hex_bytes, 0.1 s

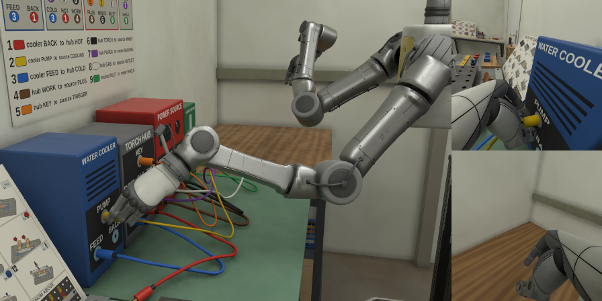R 263 214 1840, -41 91 -12, -21 3 98, 18, tips 15 27 134, 16 75 136, 7 47 80, -11 43 71. L -230 379 852, -66 72 21, 29 -2 96, 10, tips 16 -32 134, 17 -69 135, 7 -48 68, -11 -47 61. Base. Camera 507, 0 27 96, 100 0 0

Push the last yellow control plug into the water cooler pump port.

800800800800800800D4C800800800800800800800800800800800800800800800800800800D378008008007F48087FE8007E782B800804815800800800
